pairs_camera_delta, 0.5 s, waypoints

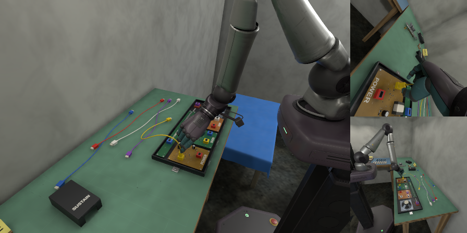R 39 113 734, -39 70 59, -56 34 -76, 16, tips 15 25 124, 15 69 125, 6 43 74, -10 40 67, -22 39 60. Base. Camera 557, 4 -85 -53

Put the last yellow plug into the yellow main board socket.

position x=+26 y=-59 z=-18 rotation rx=+0.0 ry=+0.1 rz=-0.1 grip=-1 thumb thumb_x=+0 thumb_y=+0 thumb_z=+0 index index_x=+0 index_y=+0 index_z=+0 middle middle_x=+0 middle_y=+0 middle_z=+0 ring ring_x=+0 ring_y=+0 ring_z=+0 little little_x=+0 little_y=+0 little_z=+0 | base forward=+0 left=+0 turn_left=+0.0
